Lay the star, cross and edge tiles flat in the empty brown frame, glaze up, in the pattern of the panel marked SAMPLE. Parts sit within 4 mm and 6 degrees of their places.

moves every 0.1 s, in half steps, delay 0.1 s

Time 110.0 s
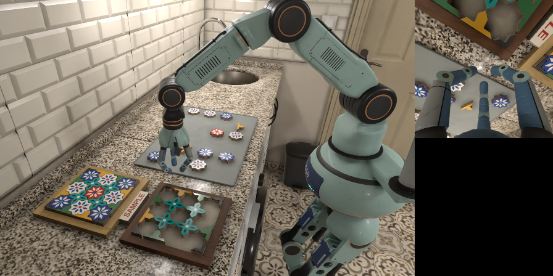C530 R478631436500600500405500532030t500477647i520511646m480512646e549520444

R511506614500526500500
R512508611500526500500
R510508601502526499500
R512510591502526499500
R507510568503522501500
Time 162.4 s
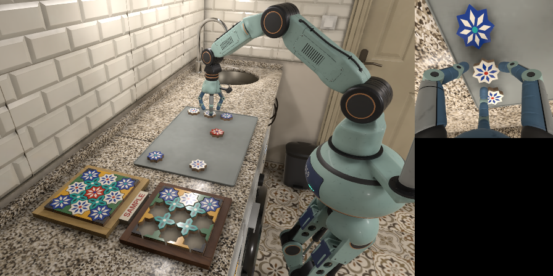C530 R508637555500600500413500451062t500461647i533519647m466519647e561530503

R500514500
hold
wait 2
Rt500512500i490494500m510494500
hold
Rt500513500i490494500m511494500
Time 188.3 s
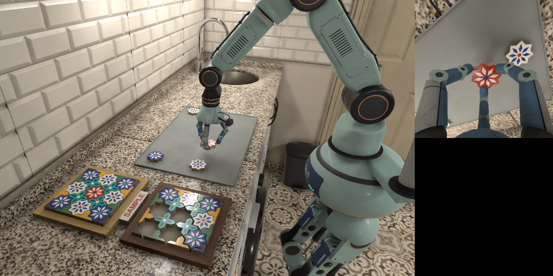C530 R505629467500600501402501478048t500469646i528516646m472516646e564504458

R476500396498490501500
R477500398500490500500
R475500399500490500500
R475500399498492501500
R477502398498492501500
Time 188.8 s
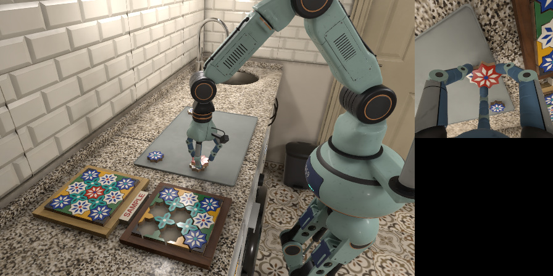C530 R498629439500600501405501469048t500469646i528516646m472516646e561508445

R478504399498490501500
R475506399497490499500
R474506397499492498500
R476506400500492500500
R479510405499490503500
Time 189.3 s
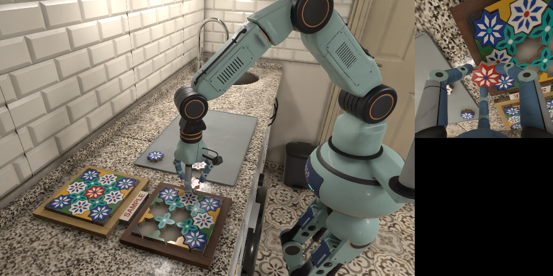C530 R491630411501600501408501462048t500469646i528516646m472516646e556515432

R482512418498490501500
R484510437498492501500
R489508458498494501500
R497508479
R499508494
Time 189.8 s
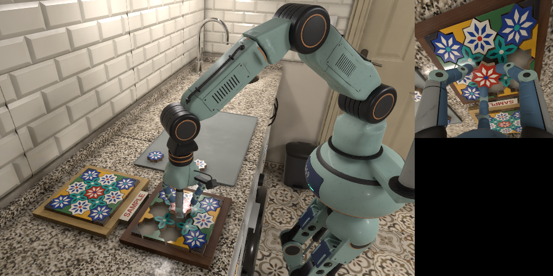C530 R486633392500600501411501454048t500469646i528516646m472516646e552523422

hold
hold
hold
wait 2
R500502500
R500506500
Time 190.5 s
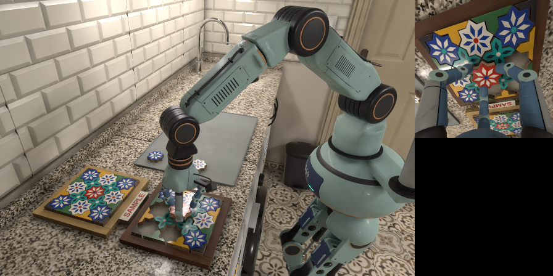C530 R486634391500600500411500454048t500469646i528516646m472516646e552524421

R500508500500502500500
R500510500
R500508500
hold
hold
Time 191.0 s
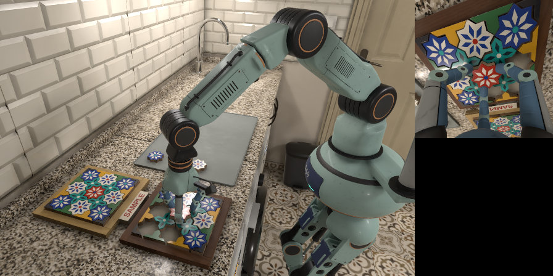C530 R486636391500600500411500455048t500469646i528516646m472516646e551525421

hold
R500500500t500505499i494497498m506496498
Rt500501500i499500500m501500500
Rt500498500i502501500m498501500
Rt500497500i503501500m497502500
Ri502501500
Rt500498500m499500500
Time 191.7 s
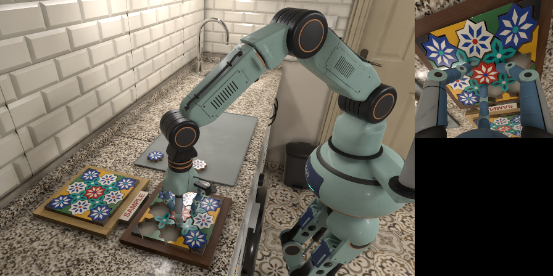C530 R486636391500600500411500455054t500466647i530517647m470518647e551525421

hold
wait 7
R500492500t500496500i503502500m497502500
R500486504
R503486521500506500500
R508490546500510500500
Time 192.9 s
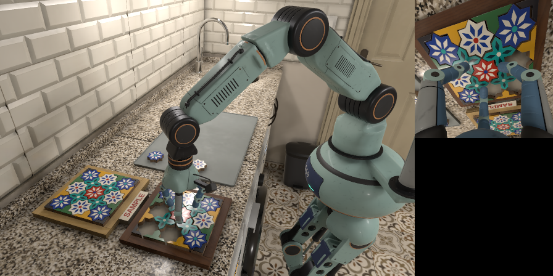C530 R486634392500600500411500455061t500461647i533519647m467519647e552524421

R510488573500514500500
R516488590500516500500
R517490597500518500500
R517494599502518499500
R517498599502518499500
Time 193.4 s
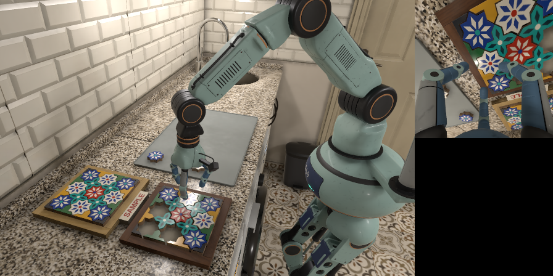C530 R490631413500600500405500469062t500461647i534519647m466520647e555516431

R516500598502518499500
R517504597500518500500
R516508595500518500500
R516512590502516499500
R513512578502516499500
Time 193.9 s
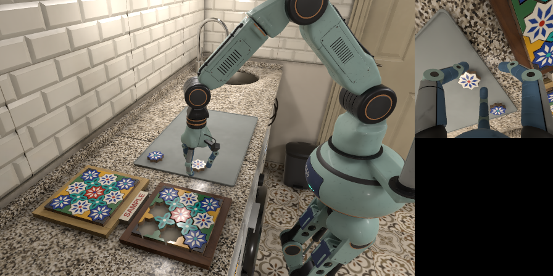C530 R495632440500600500401500485062t500461647i534519647m466520647e557511444

R509510559502514499500
R505508541500512500500
R502508520
R501508506
R500506500
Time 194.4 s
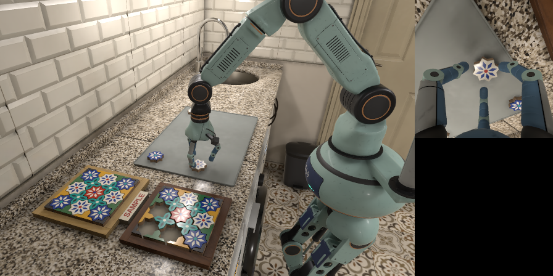C530 R497635451500600500400500495062t500461647i534519647m466520647e557510451

hold
hold
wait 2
R502508499
R502518499
R501524497500502500500
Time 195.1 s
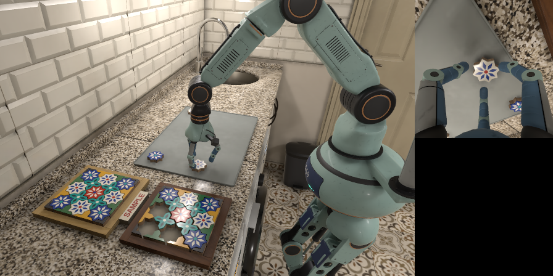C530 R497636451500600500400500495062t500461647i534519647m466520647e557511451

R499522498
R500512500
hold
hold
hold
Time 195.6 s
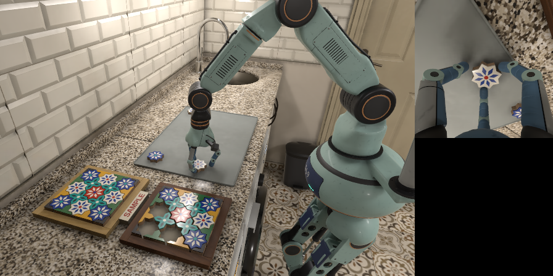C530 R497640451500600500400500496062t500461647i534519647m466520647e555513451

Rt500512500i490494500m510494500
hold
Rt500513500i489494500m511494500
Rt500502499i497499499m502499499
R500502500t500505498i493496497m507496497
Rt500508496i489493495m511493495
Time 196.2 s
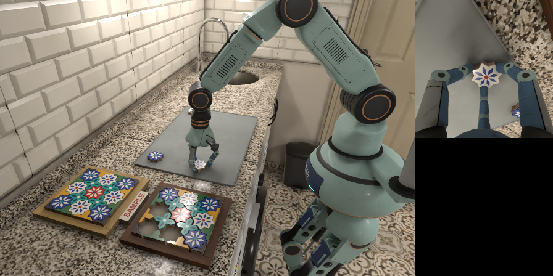C530 R497640451500600500400500496050t500468648i528517648m471517648e555513451

Rm512493495
hold
R500490500i489494496
R500470500t500509497
R497460488500498500500
R493464465500492500500
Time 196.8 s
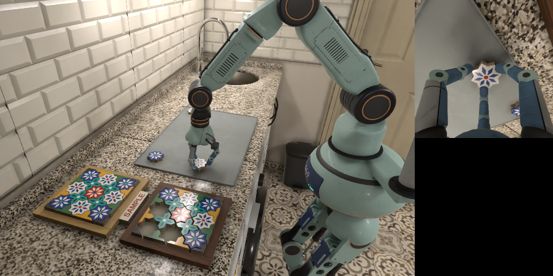C530 R497637451500600500400500496048t500469647i528516647m472516646e556512451

R488470435502488499500
R482474411502486499500
R481482400500484500500
R480488396498484501500
R480494398498484501500
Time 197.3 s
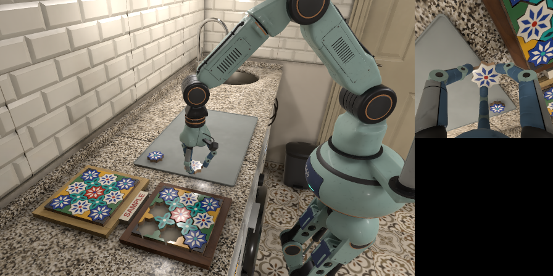C530 R493630433500600501401501485048t500469646i528516647m472516646e558511442

R479498394500484500500
R479500394500484500500
R481502397498484501500
R480504398498484501500
R479506397500484500500
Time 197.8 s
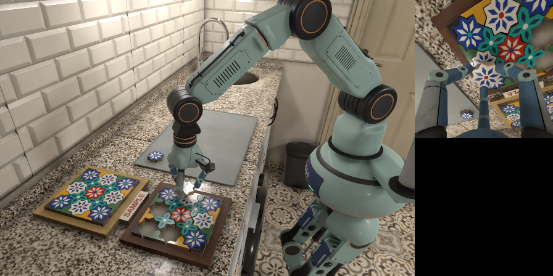C530 R487629405500600501405500470048t500469646i528516647m472516646e554518429

R482510402500484500500
R484512410497484499500
R487512426497486499500
R489512446498488501500
R493510469499492503500
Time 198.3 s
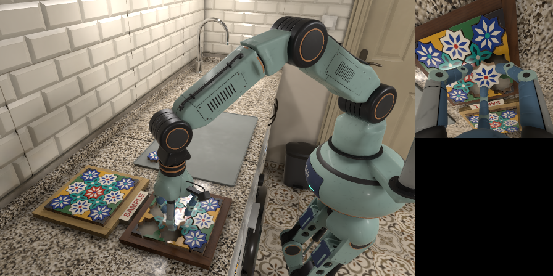C530 R482632380501600501410501457048t500469646i528516647m472516646e550530415

R497510488
hold
R500502500
R500500500m510493497
hold
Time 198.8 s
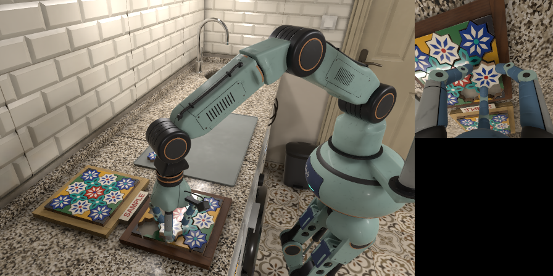C530 R481634375500600501412500453048t500469646i528516647m472516646e550534413

hold
hold
R500502500
R498504501
R497506499
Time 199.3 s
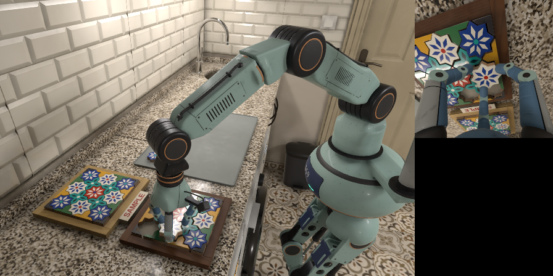C530 R481634375500600501412500453048t500469646i527516647m471516647e550534413

R497506499
R500506500
R501506502
R500506500
hold
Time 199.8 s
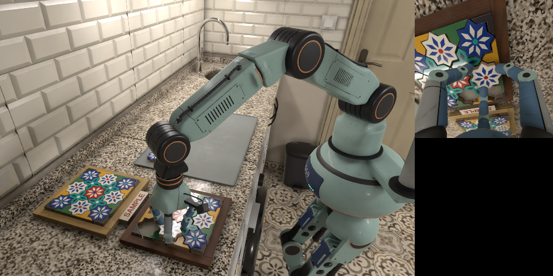C530 R481636376500600501412500453048t500469646i527516647m471516647e549535413

hold
hold
Rt500504499i495496498m506497498
Rt500499500i500499500m501500500
Rt500498500i502501500m498501500
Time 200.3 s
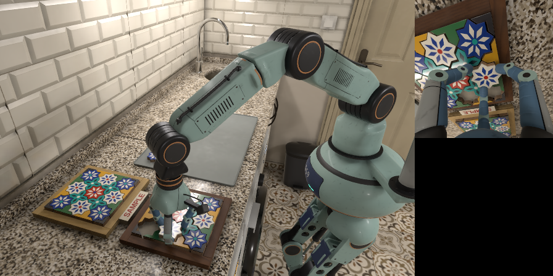C530 R481636375500600501412500453049t500468647i528516647m471516647e549535413

Rt500497500i503502500m497502500
Ri502502500
Rm499500500
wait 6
R500492500t500496500i503502500m498502500
R500486504
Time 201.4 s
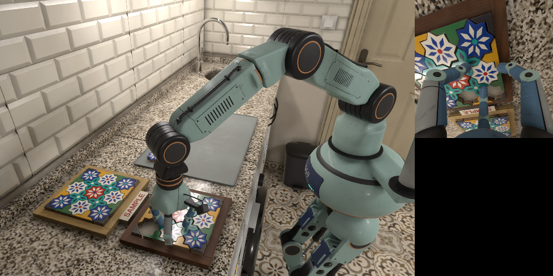C530 R481636375500600501412500453055t500465647i530518647m468517647e549535413

R501488525i503501500
R500494551
R501492581
R504492602
R504494609499498498500
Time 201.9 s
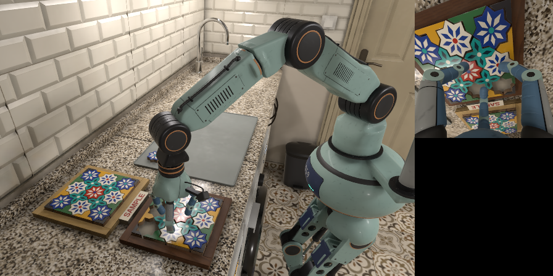C530 R481633386499600500412500453062t500461647i534519647m467519647e550529418

R502496610
R502496610502498499500
R503496607
R504496609
R504496609500498500500
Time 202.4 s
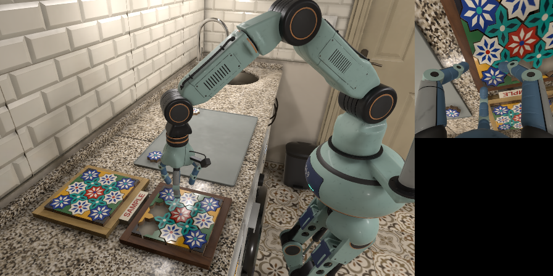C530 R482632415500600500412500452062t500461647i534519647m467519647e551520434

R504496609
R504498609502498499500
R502498610
R503498607
R504500609502498499500
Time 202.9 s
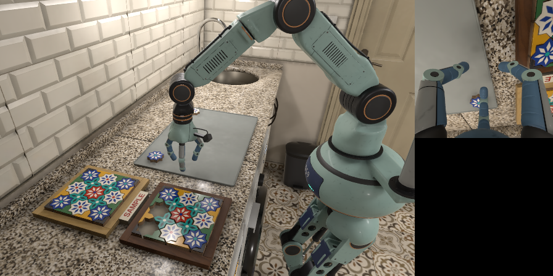C530 R484631445500600500413500451062t500461647i534519647m467519647e552516448

R504500609
R504500609
R503500612500498500500
R502500610
R503502607
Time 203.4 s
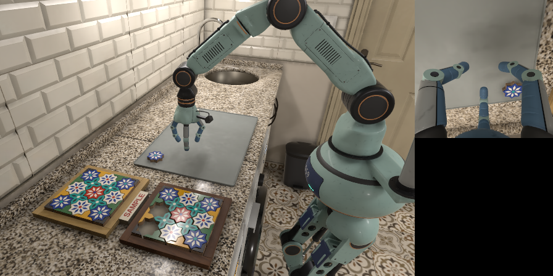C530 R485631475500600500414500449062t500461647i534519647m467519647e553516462

R504502609
R503502607503498501500
R504502609
R504502609500498500500
R506502608
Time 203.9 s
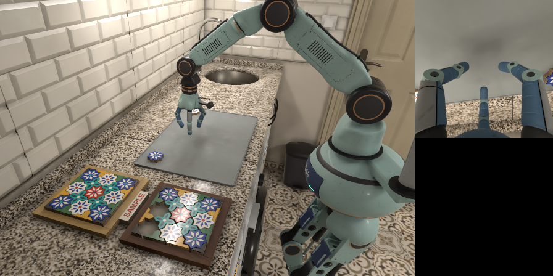C530 R486631505500600501414500448062t500461647i534519647m467519647e553521477

R505504611
R504504609503498501500
R502506610
R503504607
R506506608500498500500
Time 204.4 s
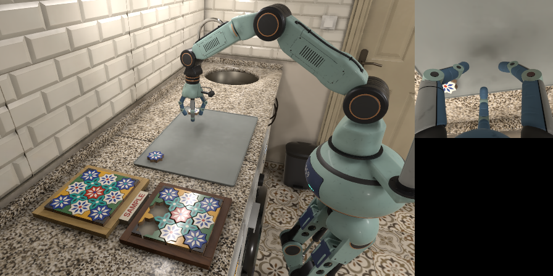C530 R487632534500600500415500447062t500461647i534519647m467519647e552531492

R505508599
R503508589
R502506566
R502506547
R500506523
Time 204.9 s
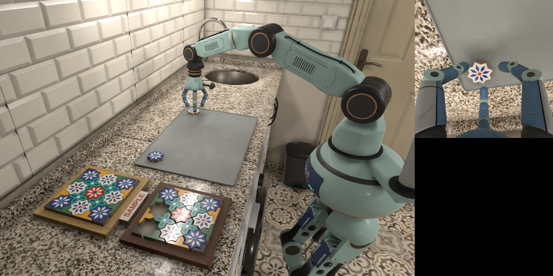C530 R488634559500600500416500446062t500461647i534519647m467519647e552548506

R500506507
R500506500
hold
hold
hold
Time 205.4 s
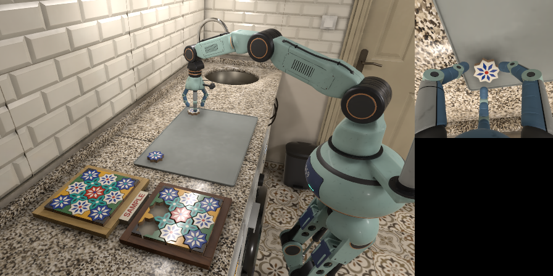C530 R489635562500600500416500446062t500461647i534519647m467519647e552551507

hold
R497508499500496500500
R496518498500494500500
R497524499
R500520500
R500512500
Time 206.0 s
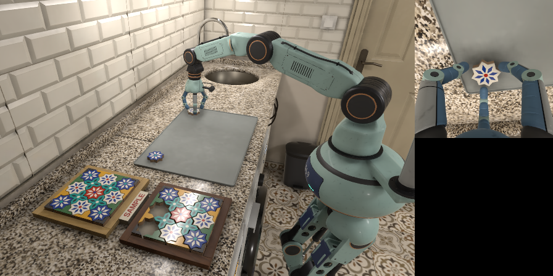C530 R488639562500600500417500444062t500461647i534519647m467519647e552553507

hold
R500502500
hold
hold
hold
Rt500512500i490494500m510494500
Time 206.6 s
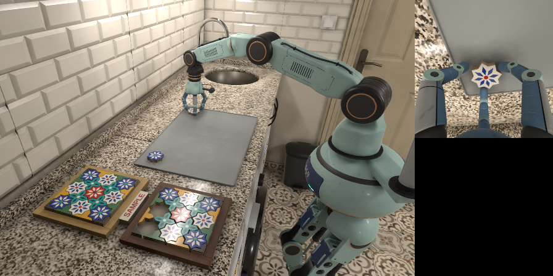C530 R488640562500600500417500444062t500461647i534519647m467519647e552554508

R500498500500498500500
Rt500513500i489494500m511494500
R500500500t500502499i497499499m503498499
Rt500505497i493496496m507495496
Rt500508496i489493495m511493495
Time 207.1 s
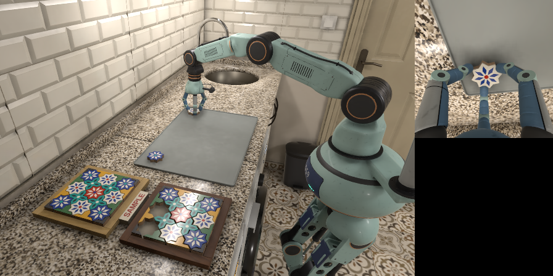C530 R488640562500600500418500443049t500468648i529517648m472517648e552554508

R500498500i488493495m512493495
R500480500t500509497i489493496
R500462496
R497460476
R495470452500502500500
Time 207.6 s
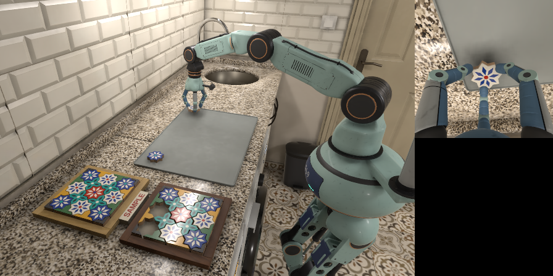C530 R488635561500600500418500443048t500469646i528516646m472516646e552551507

R492478423
R490482404500502500500
R489488398
R489492395500502500500
R490494397
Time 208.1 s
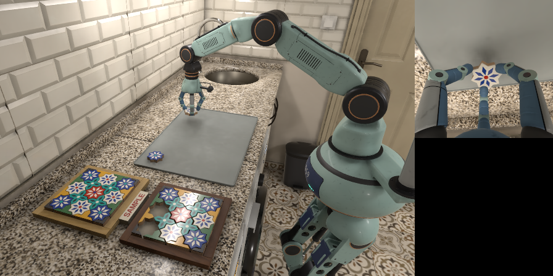C530 R485630538500600501417500445048t500469646i528516646m472516646e552534495

R489494395499502498500
R489496395
R489496398498502501500
R489496395498502501500
R491496394
